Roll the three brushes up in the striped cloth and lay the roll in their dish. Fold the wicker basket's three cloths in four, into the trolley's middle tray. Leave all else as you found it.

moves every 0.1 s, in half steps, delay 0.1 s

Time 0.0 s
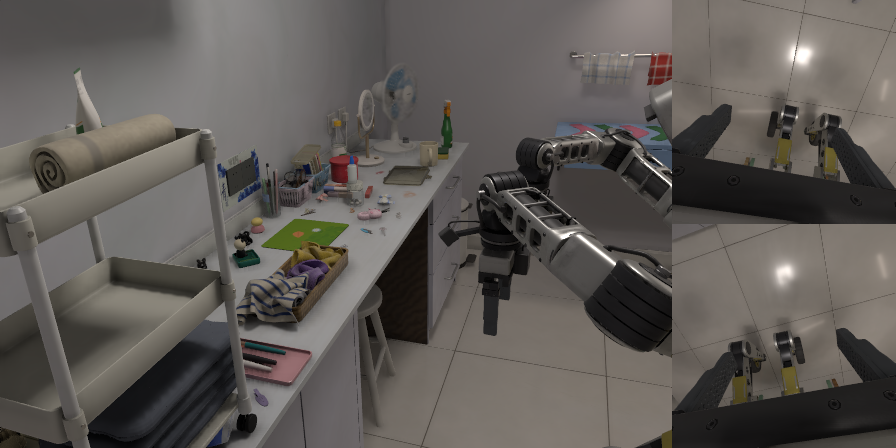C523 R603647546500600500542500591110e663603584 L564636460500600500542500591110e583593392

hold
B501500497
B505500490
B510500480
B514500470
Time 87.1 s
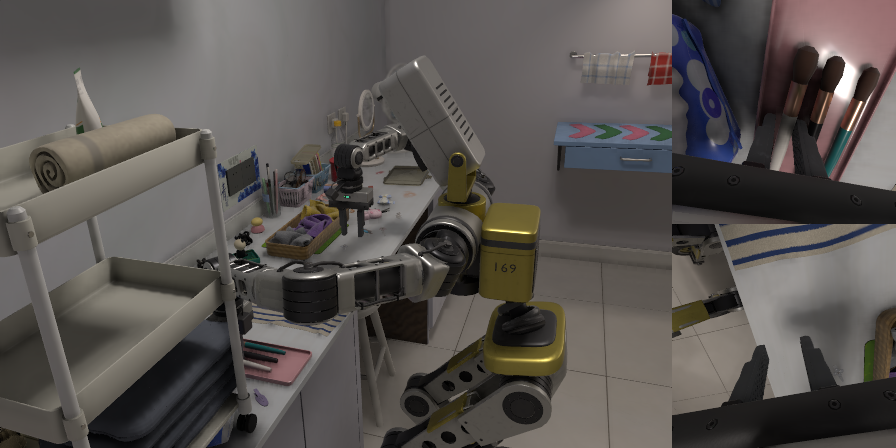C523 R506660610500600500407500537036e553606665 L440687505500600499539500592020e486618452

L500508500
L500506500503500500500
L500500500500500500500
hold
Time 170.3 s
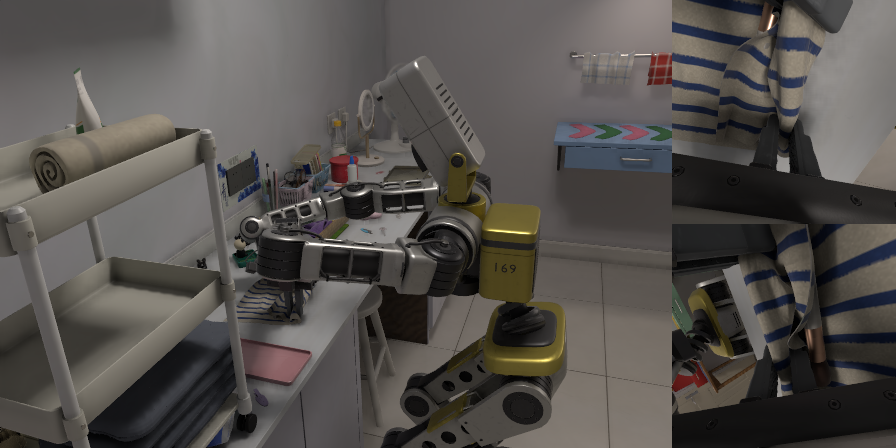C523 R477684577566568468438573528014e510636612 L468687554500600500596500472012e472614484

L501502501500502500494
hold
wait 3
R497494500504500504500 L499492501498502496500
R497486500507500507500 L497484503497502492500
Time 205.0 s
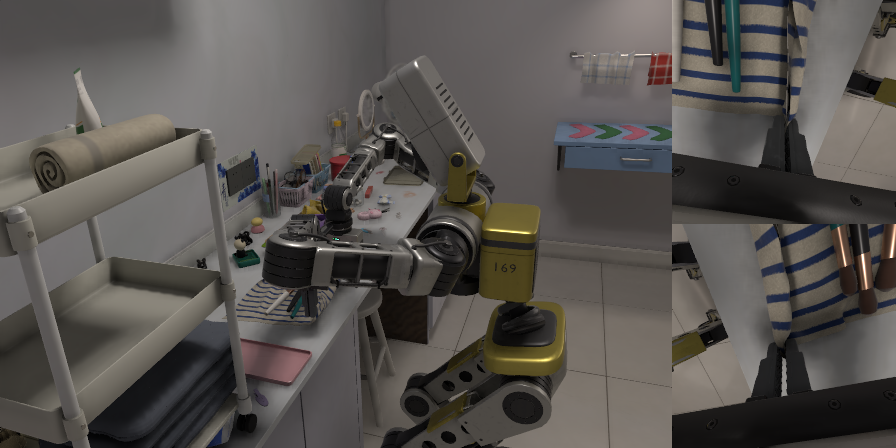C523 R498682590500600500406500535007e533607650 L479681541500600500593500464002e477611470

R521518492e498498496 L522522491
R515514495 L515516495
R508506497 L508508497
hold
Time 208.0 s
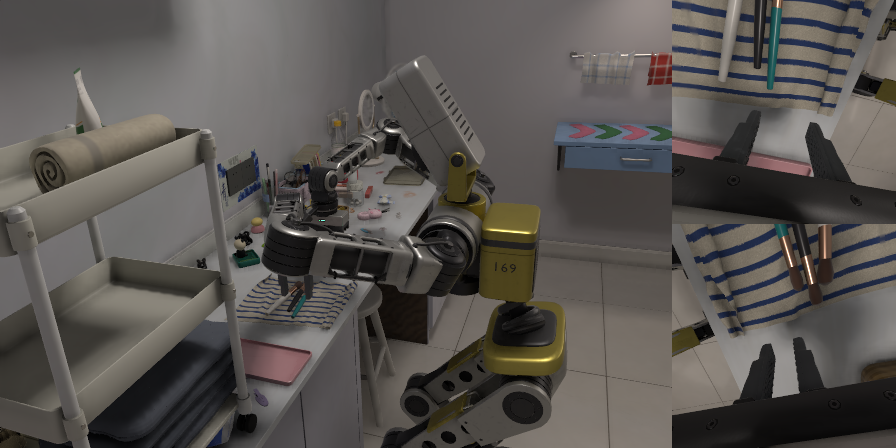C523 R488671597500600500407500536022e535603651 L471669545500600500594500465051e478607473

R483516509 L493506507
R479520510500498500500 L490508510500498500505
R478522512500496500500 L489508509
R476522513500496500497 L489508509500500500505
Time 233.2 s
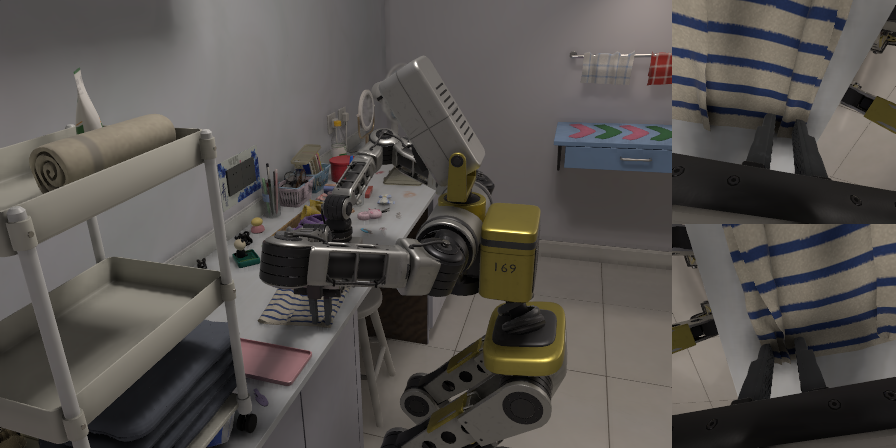C523 R497688590501600500403501524024e531610650 L484687544500600500597500476020e475613474

R500500500500500500496
hold
R500500500500500500503
hold
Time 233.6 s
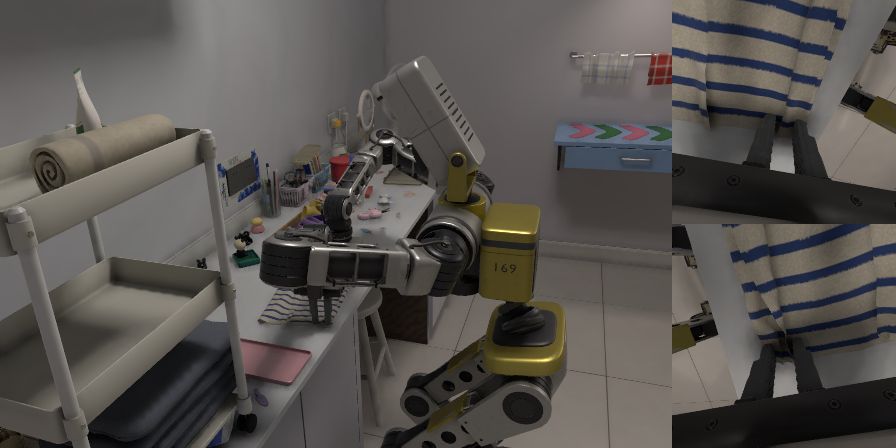C523 R497688590501600500403501524020e531610650 L484687544500600500597500476020e475613474

hold
R501498501501500501495 L501500501499500499496
R503498500501500501490 L503500500497502500493
R503498500 L503500500
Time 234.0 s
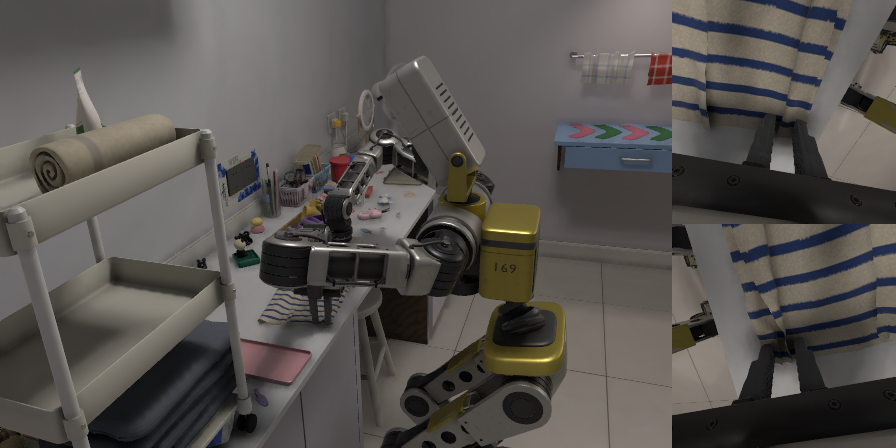C523 R497687590500600500403500524019e531610650 L484687544500600500597500476016e475613475

R504500498500502500493 L504500498500500500493
R510500498500502500493 L508500497500500500493
R511502497 L511502497500500500500
R507502498 L507502498500500500495
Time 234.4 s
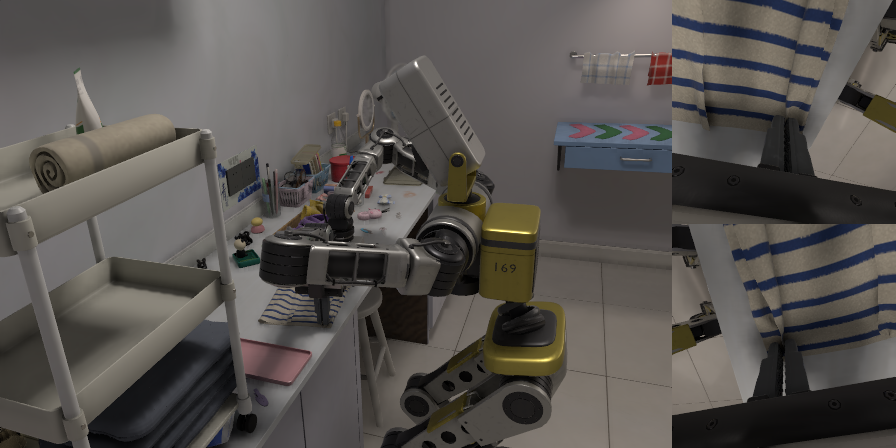C523 R498687590500600501403500525005e531610650 L486687544500600499597500476003e475613475

R503502500500500500495
hold
hold
hold
R503494500500498500500 L503494500
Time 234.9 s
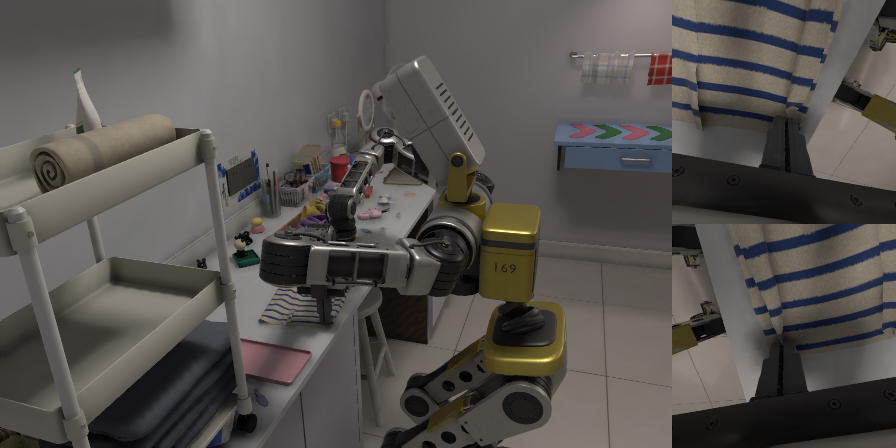C523 R499687590500600501403500525002e531610650 L486687543500600499597500476002e475613475

R504486498 L504486498501498499500
R503480497 L504482498
R503480497499500499500 L504480498500500500500
R503480500 L503478500
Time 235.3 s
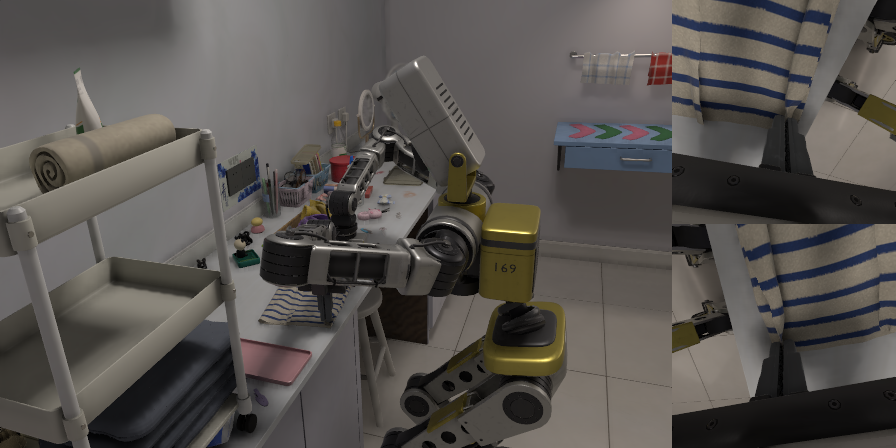C523 R500684590500600500403500524002e532608651 L487684543501600500597499476002e476612474

R500478500 L501478499e507482498
R500476500 L500478500
R499476501 L500476500
R499476501e508482500 L497474500
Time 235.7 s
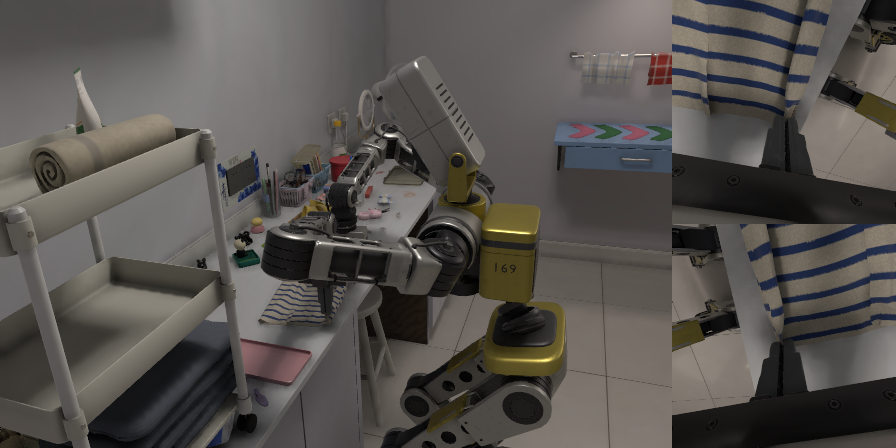C523 R500679590500600500403500524002e534607651 L488679543500600500597500476002e477609473

R496474502 L497474500
R496472502 L496474502
R494474503 L496474502
R496484502 L497484500
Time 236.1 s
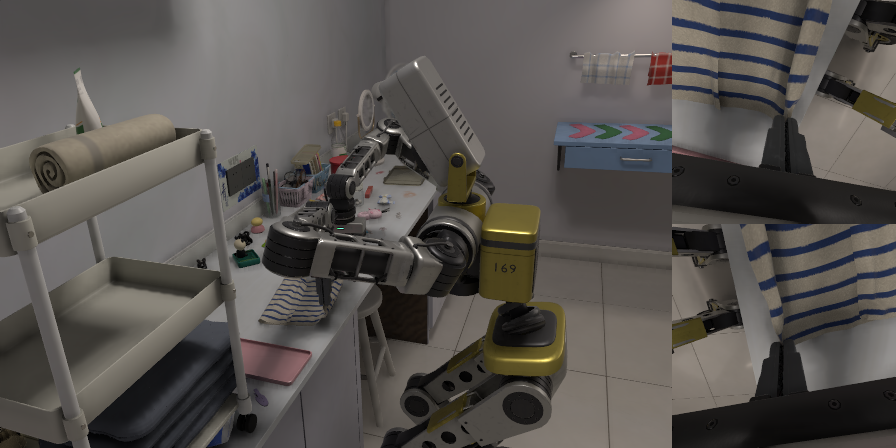C523 R499673590500600500403500524002e535603651 L487673543500600500597500476002e478607473

hold
hold
hold
R490482502 L489482503
R480464503 L478464506
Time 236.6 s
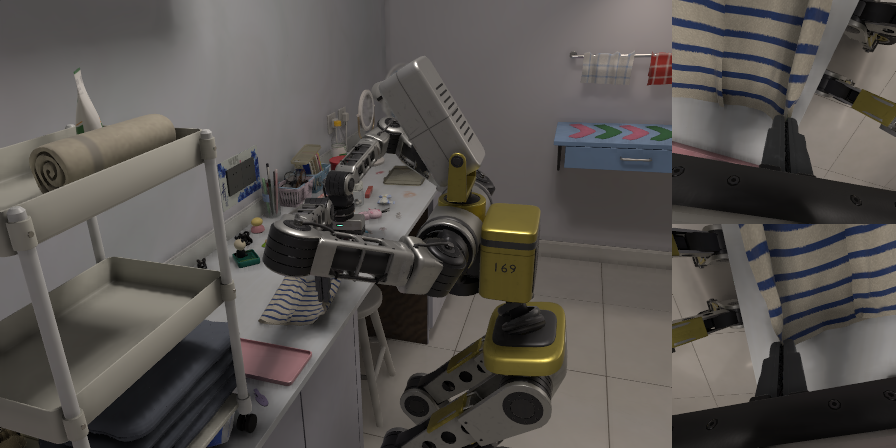C523 R499672590500600500403500524002e535603651 L487672543500600500597500476002e478606472

R475458506 L472460506
R470462508 L469464506
R465466508500500503500 L466468509
R461468509 L463472509
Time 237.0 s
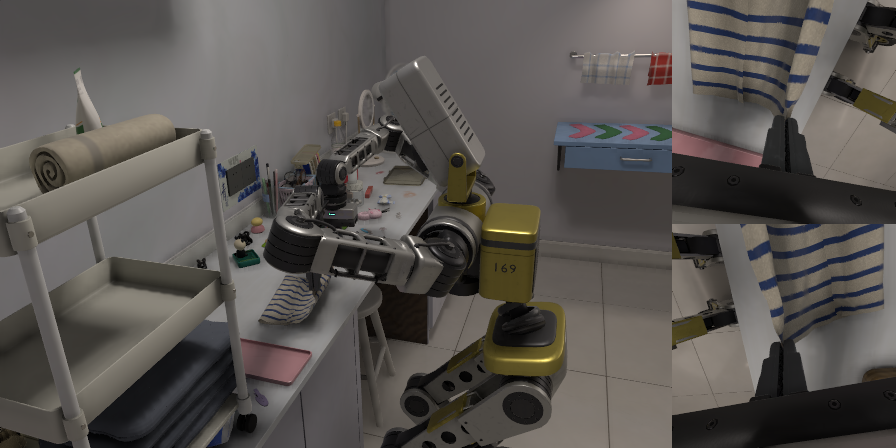C523 R494663591500600500403500524002e535601650 L481664545500600500597500476002e479604472

R455470510500500500500e491490483 L458472509e502488510
R451472511e487490479 L452474510
R449478512 L451480511
R449484512 L449486512
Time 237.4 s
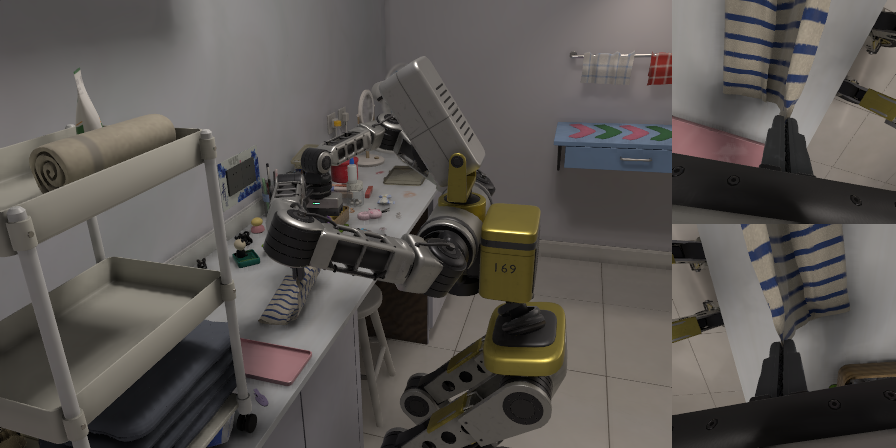C523 R484657593500600500403500524002e533599646 L472658547501600500597499476002e479602475

R448492511 L449494512500500503500
R449498512 L451500511
R451500511 L451502511
R451500511 L451500511
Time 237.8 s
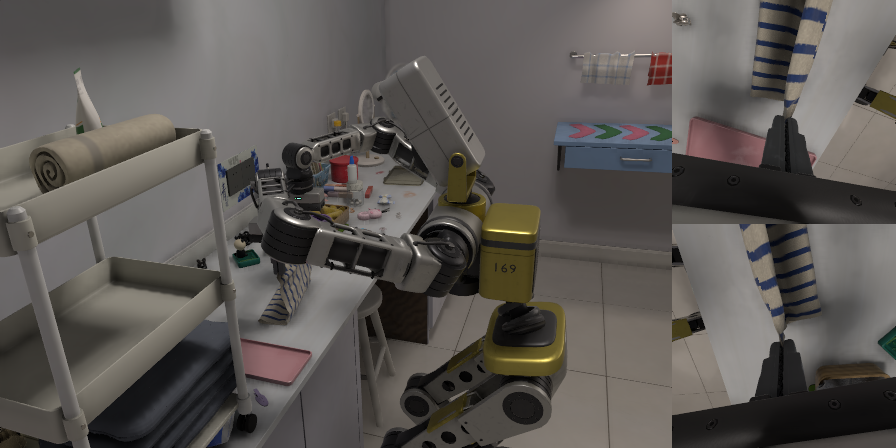C523 R472654596500600500403500524002e529601642 L461656549500600500597500476002e477603479

R451502511e480506472 L454502511
R452504512 L454504511e495502523
R454508511 L455508510e495502523
R455514510 L458514509
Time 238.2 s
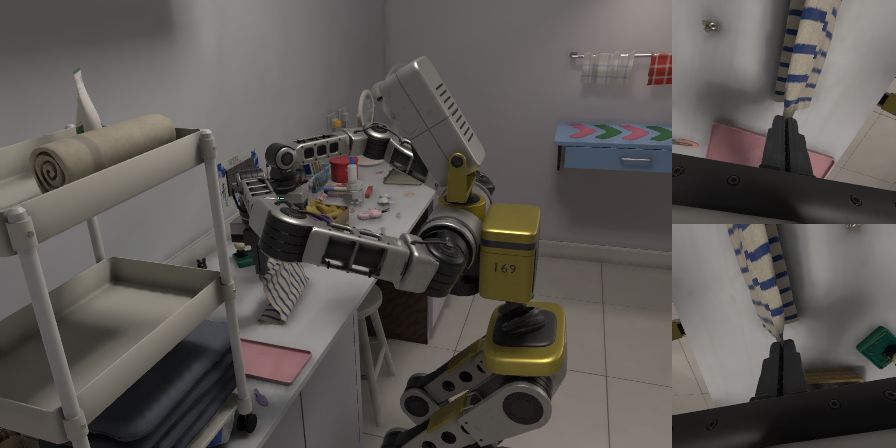C523 R462655599500600500403500524002e524603636 L450656552500600500597500476002e476604484

R456520511 L458520509
R461522509 L461520509
R475514506 L478512506
hold
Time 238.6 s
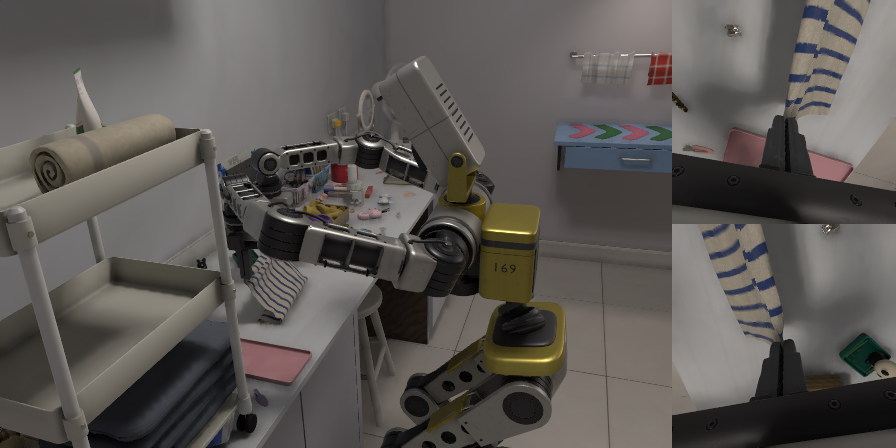C523 R452659601500600500403500524002e518608629 L441660554500600500597500476002e474607489

hold
L500500500
hold
hold
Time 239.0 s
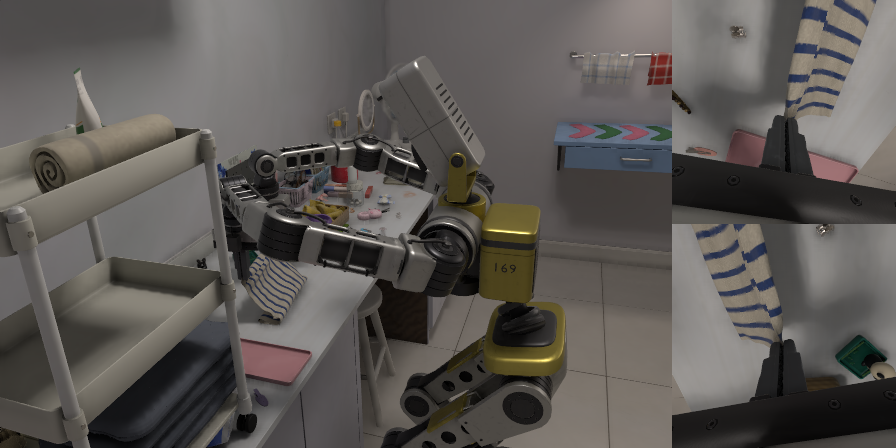C523 R451659601500600500403500524002e518608628 L440661554500600500597500476002e474607490

hold
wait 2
R490502502 L490502502
R480506503 L479504505
R479510505 L478508506
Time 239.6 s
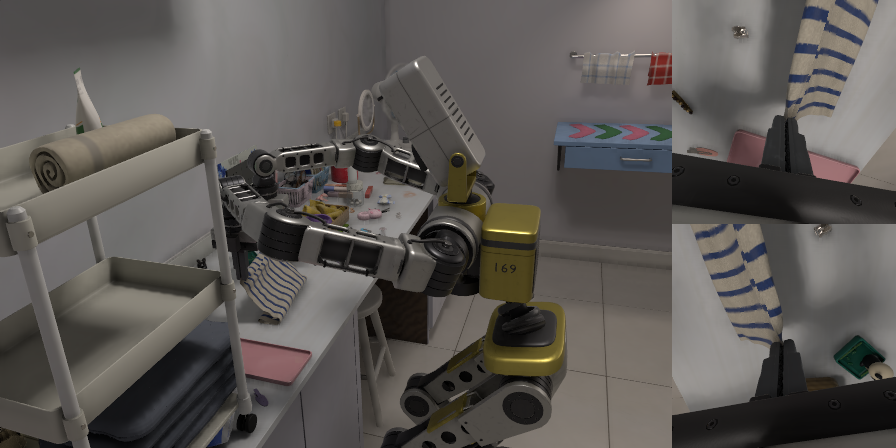C523 R450659601500600500403500524002e517609628 L438661554500600500597500476002e473608490

R482510505 L479508505
R482510505 L479508505
R482512505 L480510506
R485514505 L482512505
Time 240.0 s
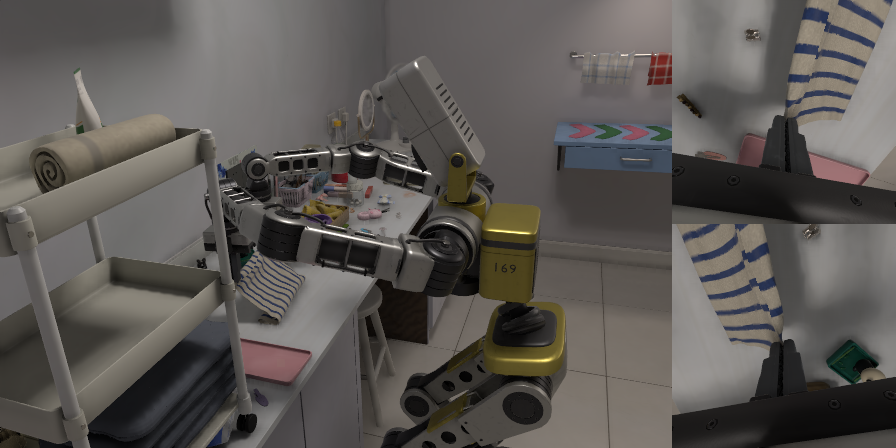C523 R445662602500600500403500524002e515612623 L434663555500600500597500476002e473609494

R486514503 L483514503
R486516503 L486516503
R486516503 L486516503
R490510502 L492510500
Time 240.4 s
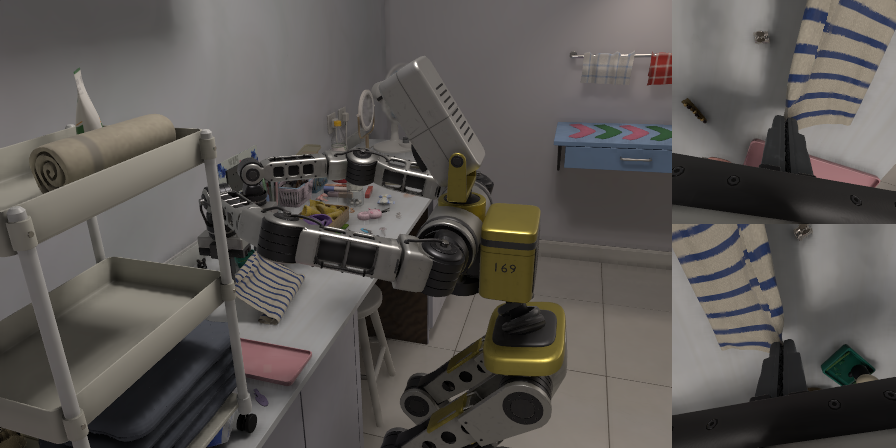C523 R442665603500600500403500524002e513615619 L430666556500600500597500476002e472612497

hold
hold
hold
hold
R496512502 L497512503
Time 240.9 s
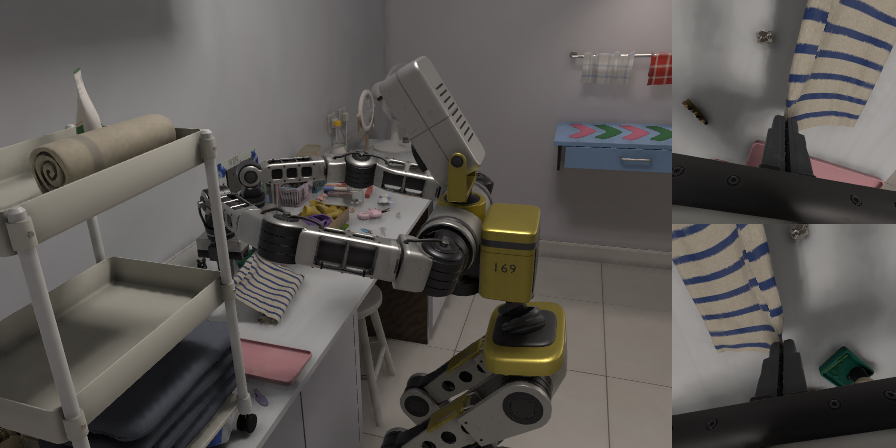C523 R441666603500600500403500524002e512616617 L429667556500600500597500476002e472612497

R493524504 L493524504e499508507
R492530503 L492530503e497508509
R493528502 L493526502e497510506
R496528502 L496526502e497512503
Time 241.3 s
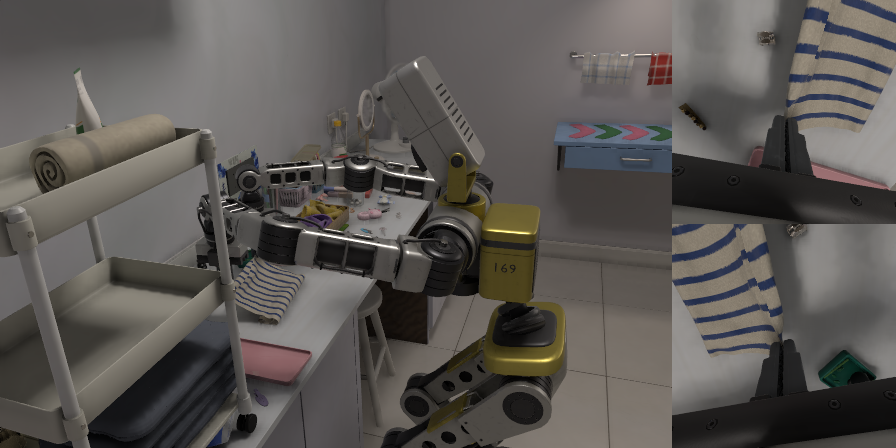C523 R440670604500600500403500524002e511619616 L428671557500600500597500476002e471614499

R497528500 L497528500e496516502
R499528501 L500528500e497512500
R500528500 L500526500501500499500
R500528500 L500526500
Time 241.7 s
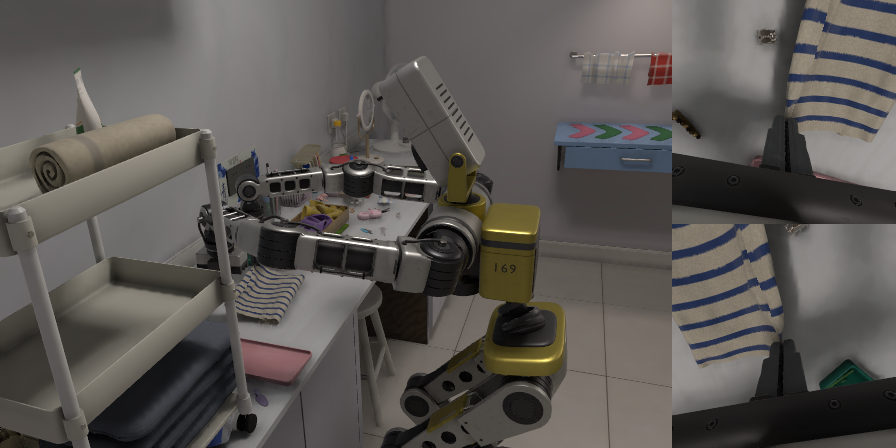C523 R439677604500600500403500524002e511622615 L428677557500600500597500476002e471617499

R501530499 L501528499
R503528500 L503528500
R501526501501500499518 L503524500500500500518
R500516500 L500514500
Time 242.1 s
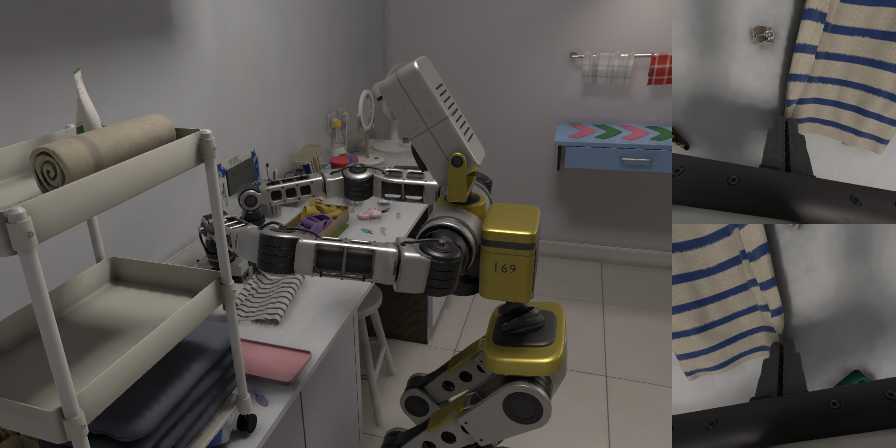C523 R440683604500600500403500524002e511625617 L428683557500600501597500476002e470620499

R499504499500500500514 L496504502500500500504
R494496503 L494498500
R493496504 L494496500
hold
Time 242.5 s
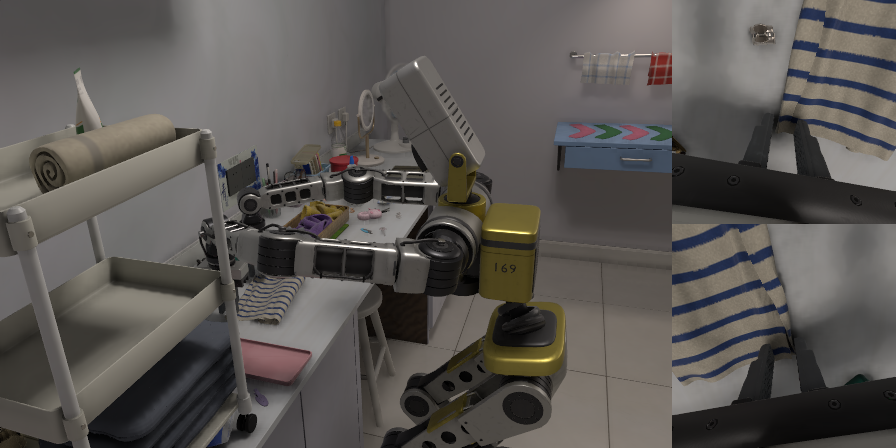C523 R439685604500600500403500524024e510627615 L427685557501600500597500476024e470621499

hold
L499500499
hold
R500498500 L500498500
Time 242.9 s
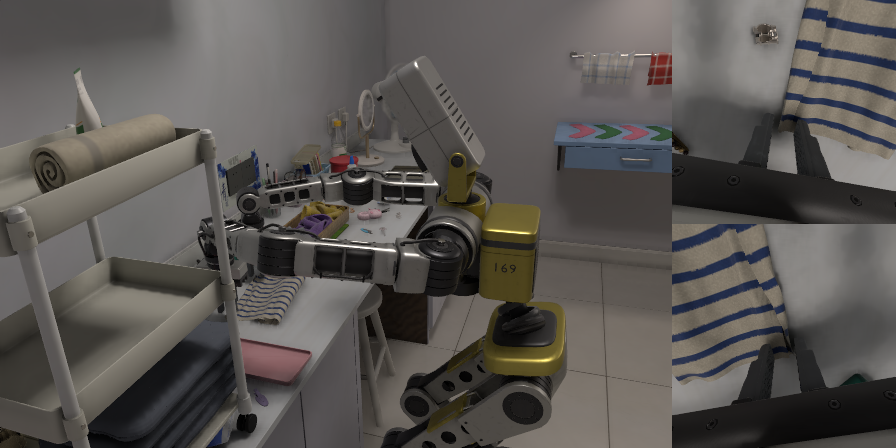C523 R439685604500600500403500524024e510627614 L427684557501600500597500476024e470621499

R500488500 L500490500499500501500
R500478497500500500505 L501478499499500501505
R506466494 L507466498
R514462488500500500512e512464525 L516462501500500500510
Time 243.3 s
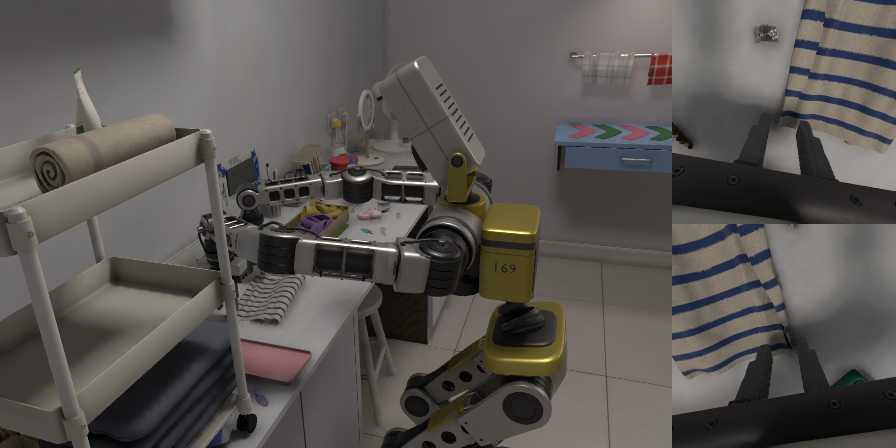C523 R439681604500600500403500524029e510626614 L427681557500600500597500476029e470620499

R524470481 L531472505e505474486
R533484474500500500510 L543484508500500500510
R540494469 L548494507
R540498469499500499511 L550498506500500500511
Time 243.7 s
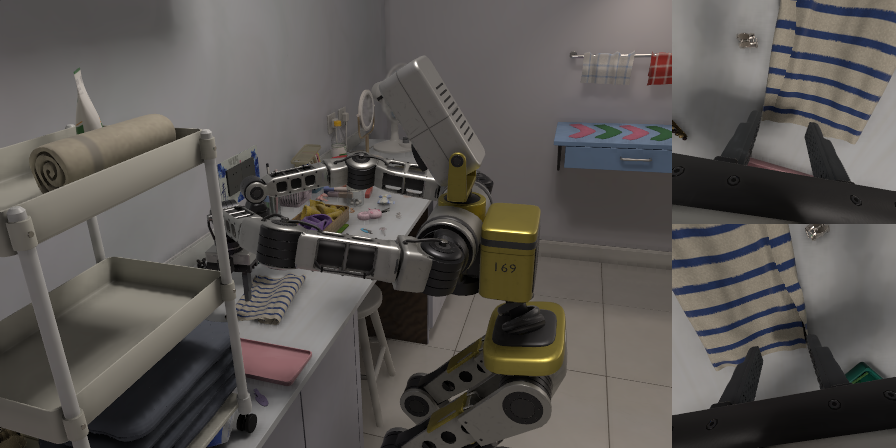C523 R445676599500600501403500524050e513618621 L434676558500600500597500476049e471615496

R539498468 L550498506
R539498468500500500510 L548498507500500500510
R540498469 L550498509
R537498469500500500505e512482514 L548498507501500499506e504488493
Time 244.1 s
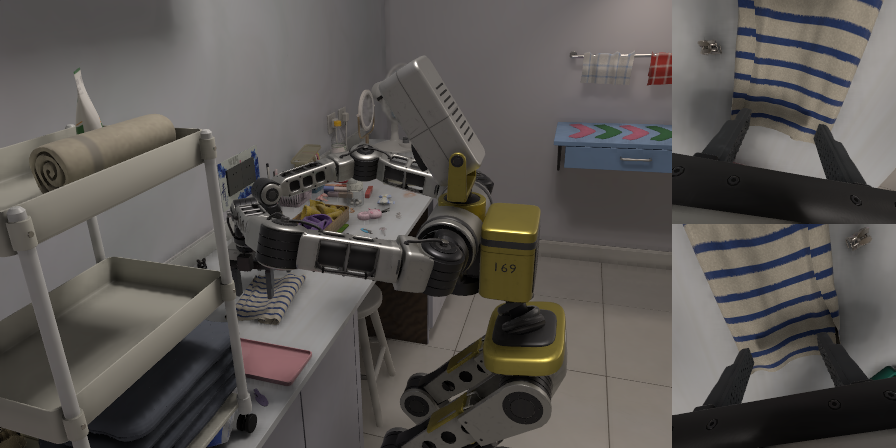C523 R454675592500600500403500524071e516615628 L445676559499600500597501476070e472613493

R531498474e509486508 L540498505
R522500483e506490506 L528500502
R511500491 L514502503
R503500497499500499500 L504500501
